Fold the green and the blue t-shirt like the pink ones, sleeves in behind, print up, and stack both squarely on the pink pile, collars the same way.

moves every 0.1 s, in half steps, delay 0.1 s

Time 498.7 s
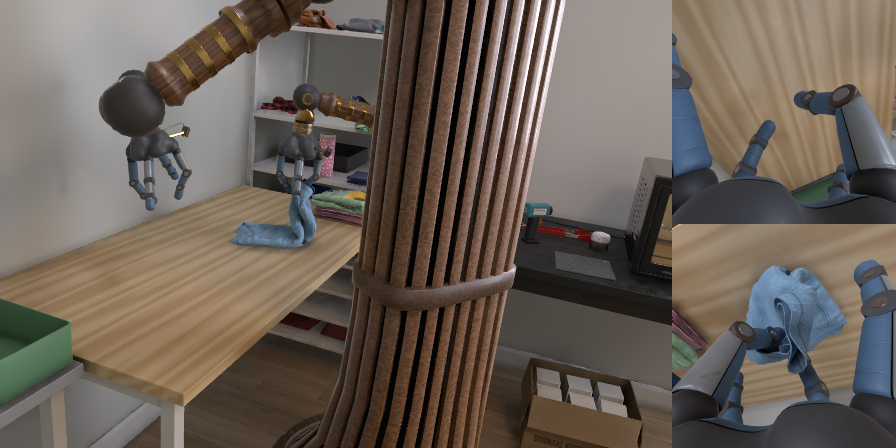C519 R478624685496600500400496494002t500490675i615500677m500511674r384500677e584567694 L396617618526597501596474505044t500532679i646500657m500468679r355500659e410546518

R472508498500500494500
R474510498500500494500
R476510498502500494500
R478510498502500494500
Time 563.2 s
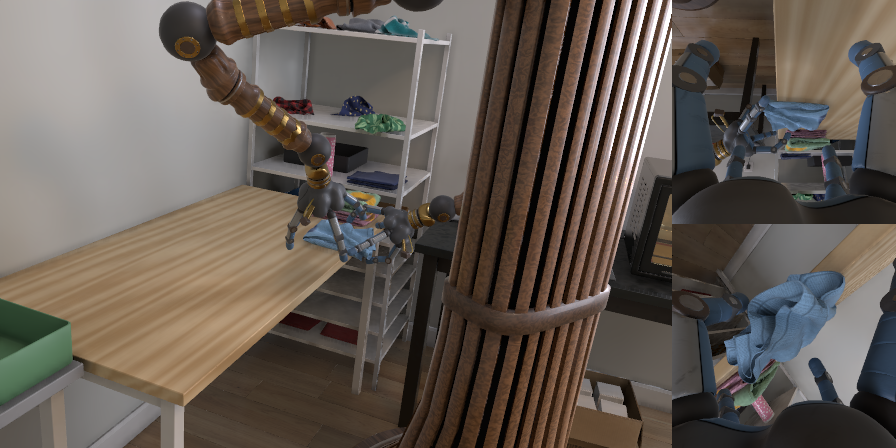C519 R531661687420553530451415518123t500429679i646500658m500571679r354500658e677577640 L503636631518587547412535467195t500610679i610500679m500390679r390500679e427512544

R490492504502500504500
R494492502
R496492502500502504500t500503500m500497500
R498490500m500496500
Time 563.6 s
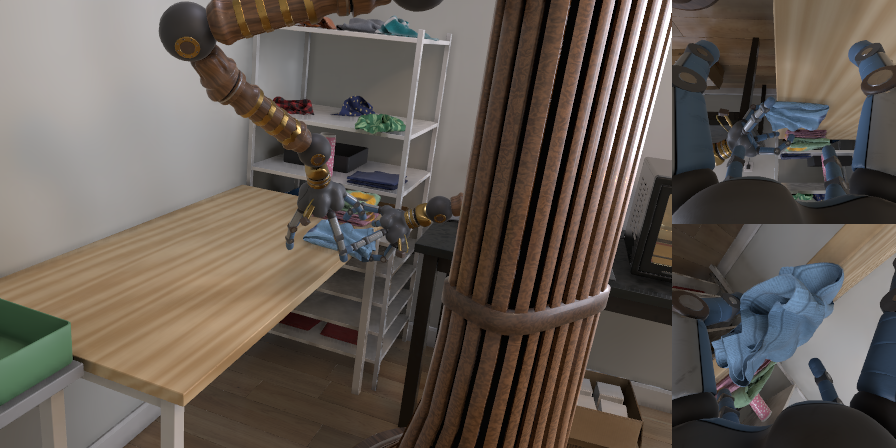C519 R529660688419550530453413517124t500428679i646500658m500571679r354500658e675578639 L503636631518587547412535467195t500610679i610500679m500390679r390500679e427512544

R500490500502500502500t500509499i495500504m500488499r503500503
R502488500t500504500i500500499m500496500r500500499
R502488500502500502500t500505499i499500500m500494499r501500500
R504488498500500504500t500512498i497500503m500484497r502500502
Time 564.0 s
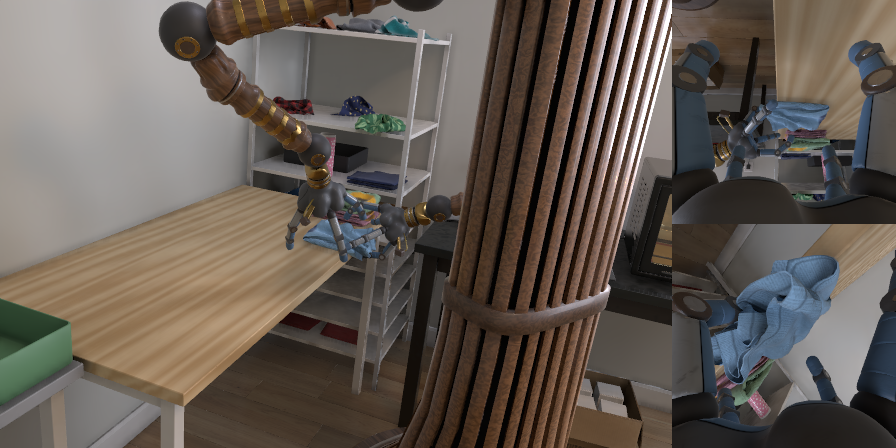C519 R528658688418548531455413517109t500435679i643500660m500563679r356500659e675578638 L503636631518587547412535468195t500610679i610500679m500390679r390500679e427512544

R504488498t500505500i502500499m500496500r498500499
R504490498502500502500t500501501m500499501
R504492498502500502500t500504500i498500501m500495500r501500501
R504492496t500500501i502500498m500499500r499500499
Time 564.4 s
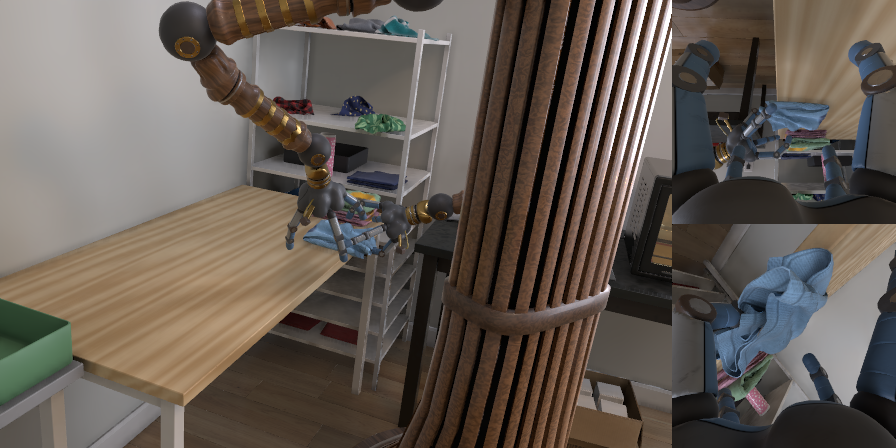C519 R528655688417547531456412516096t500441678i644500659m500557678r355500658e676578637 L503636631518587547412535467195t500610679i610500679m500390679r390500679e427512544

R504492498500500502500t500505499i499500500m500493499r501500500
R504492498t500501501i503500497m500501501r498500498
R504492498t500504500i501500500m500496500r499500499
R504492498502500502500t500510498i498500503m500486497r499500499
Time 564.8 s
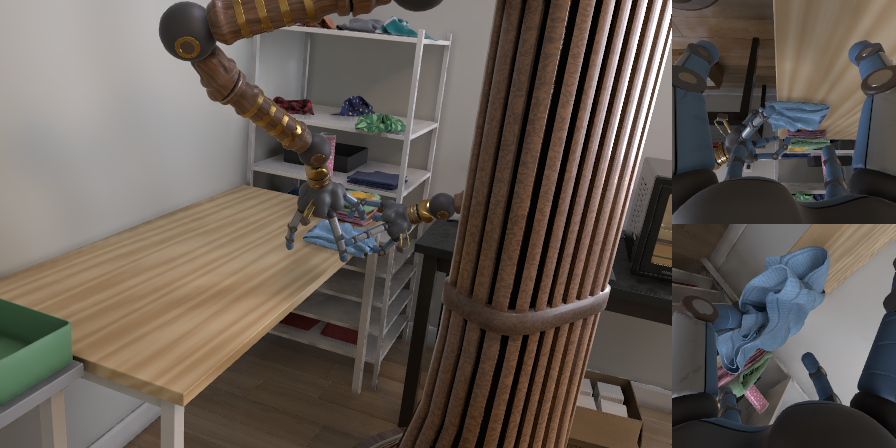C519 R529654688417546531457411516089t500444678i644500659m500553678r358500661e677577636 L503636631518587547412535467195t500610679i610500679m500390679r390500679e427512544

R504492498t500504500i501500500m500497500r496500497
R504492498500500502500t500503500m500498500r497500497
R504494498500500502500t500506499i498500501m500494499r499500499
R504494498t500503500i502500498m500500501r498500498
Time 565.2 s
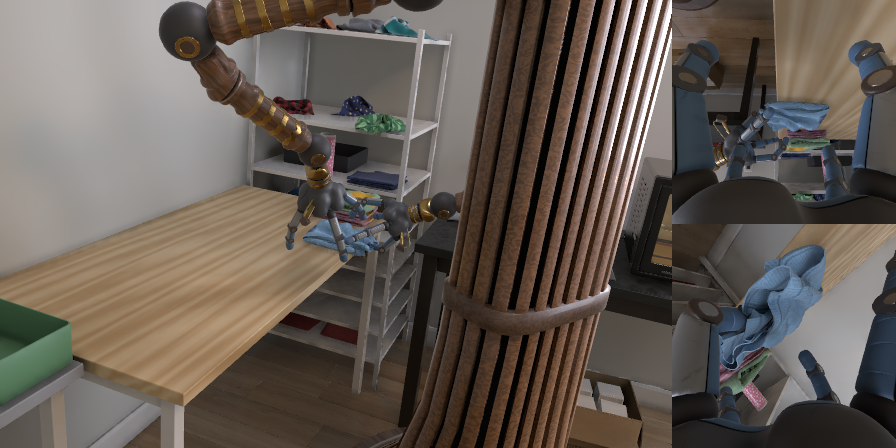C519 R529652688416545532458411516078t500450678i644500659m500547678r356500660e678577636 L503636631518587547412535468195t500610679i610500679m500390679r390500679e427512544

R504494496t500505499i501500499m500493499r501500501
R504496498t500499502i505500495m500504502r498500498
Rt500499501
Ri505500496
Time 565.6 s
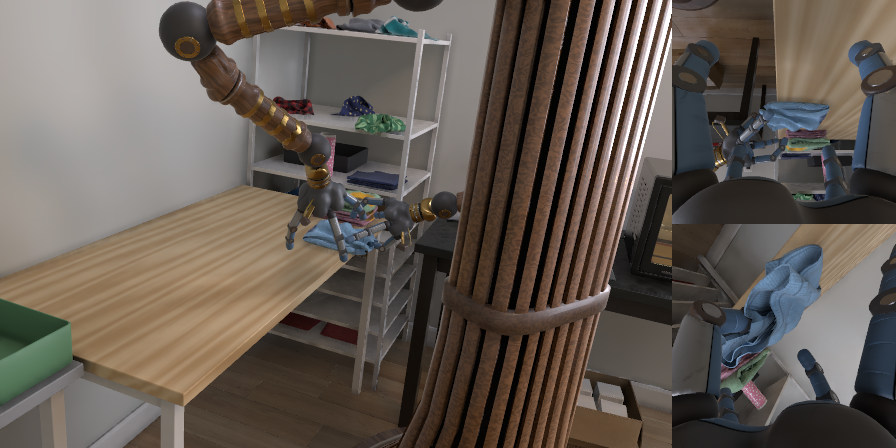C519 R530651687416544532459410516069t500455678i642500661m500543678r356500659e679577635 L503636631518587547412535467195t500610679i610500679m500390679r390500679e427512544

Ri503500497
hold
Ri505500496
Rt500502500i505500495m500498500
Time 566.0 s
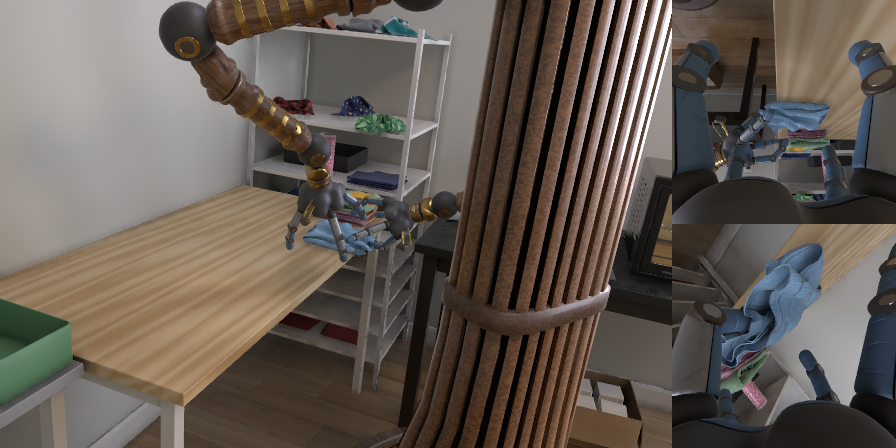C519 R530651687416544532459410516075t500453679i640500662m500547679r354500657e679577635 L503636631518587547412535467195t500610679i610500679m500390679r390500679e427512544

R502500498t500503499i505500496m500495499r501500501
R504500498t500502500i504500497m500498500r499500500
R504502498t500502499m500496499r500500501
R504502498t500508497i499500500m500489496r505500505
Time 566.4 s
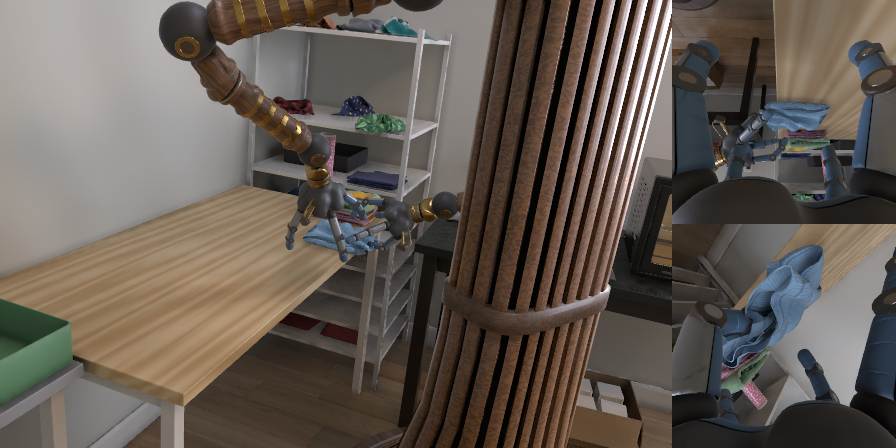C519 R530652687416544532459410516069t500455678i644500659m500544679r354500657e679577635 L503636631518587547412535467195t500610679i610500679m500390679r390500679e427512544

Rt500504500i501500499m500496500r501500500
R504500498t500502501m500498501r499500499
R504502498t500500502m500500502
R504502498t500503501i501500499m500498501
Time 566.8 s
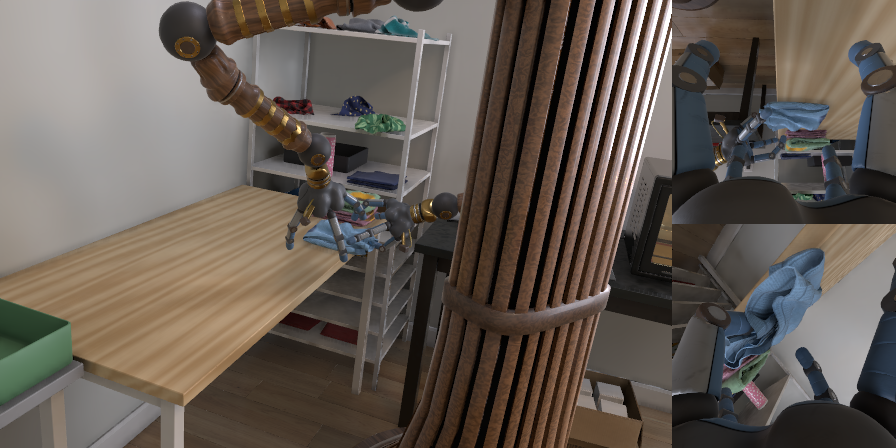C519 R530652687416544532459410516061t500459678i645500658m500539678r355500658e679577635 L503636631518587547412535467195t500610679i610500679m500390679r390500679e427512544

R504502498t500504500m500496500
R504502498t500505500m500496500
R504502498t500505500m500496500
R504502498t500505500m500496500
